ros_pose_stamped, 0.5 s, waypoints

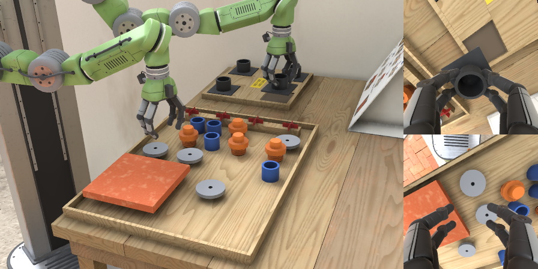R 471 160 921, 0 0 -100, -8 100 0, 61, tips 19 -38 147, 18 38 147, -18 38 147, -18 -38 147. L 426 654 916, -1 -1 -100, 14 99 -1, 37, tips 19 26 146, 18 -27 146, -18 -27 146, -18 26 146. Base. Camera 1511 -464 1515, -72 52 -46, 61 79 -5
right_pose: {position: {x: 0.4707, y: 0.1599, z: 0.9213}, orientation: {x: 0.039, y: -0.999, z: 0.002, w: 0.000}}
right_gripper: {position: 0.0605}
right_thumb: {thumb_x: 0.0187, thumb_y: -0.0381, thumb_z: 0.1470}
right_index: {index_x: 0.0184, index_y: 0.0385, index_z: 0.1467}
right_middle: {middle_x: -0.0184, middle_y: 0.0382, middle_z: 0.1465}
right_ring: {ring_x: -0.0184, ring_y: -0.0380, ring_z: 0.1466}
left_pose: {position: {x: 0.4264, y: 0.6538, z: 0.9163}, orientation: {x: -0.068, y: -0.998, z: 0.003, w: 0.004}}
left_gripper: {position: 0.0372}
left_thumb: {thumb_x: 0.0191, thumb_y: 0.0265, thumb_z: 0.1458}
left_index: {index_x: 0.0184, index_y: -0.0267, index_z: 0.1461}
left_middle: {middle_x: -0.0184, middle_y: -0.0269, middle_z: 0.1459}
left_ring: {ring_x: -0.0184, ring_y: 0.0259, ring_z: 0.1459}
base: {forward: 0.0000, left: 0.0000, turn_left: 0.000}

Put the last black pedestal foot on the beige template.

right_pose: {position: {x: 0.4699, y: 0.1555, z: 0.9233}, orientation: {x: 0.037, y: -0.999, z: 0.000, w: 0.000}}
right_gripper: {position: 0.0609}
right_index: {index_x: 0.0184, index_y: 0.0393, index_z: 0.1466}
right_middle: {middle_x: -0.0184, middle_y: 0.0381, middle_z: 0.1466}
right_ring: {ring_x: -0.0184, ring_y: -0.0383, ring_z: 0.1466}
left_pose: {position: {x: 0.4256, y: 0.6494, z: 0.9203}, orientation: {x: -0.068, y: -0.998, z: 0.001, w: 0.001}}
left_gripper: {position: 0.0229}
left_thumb: {thumb_x: 0.0186, thumb_y: 0.0046, thumb_z: 0.1381}
left_index: {index_x: 0.0194, index_y: 0.0053, index_z: 0.1331}
left_middle: {middle_x: -0.0174, middle_y: 0.0041, middle_z: 0.1339}
left_ring: {ring_x: -0.0174, ring_y: -0.0050, ring_z: 0.1339}
base: {forward: -0.0104, left: 0.0296, turn_left: 0.068}
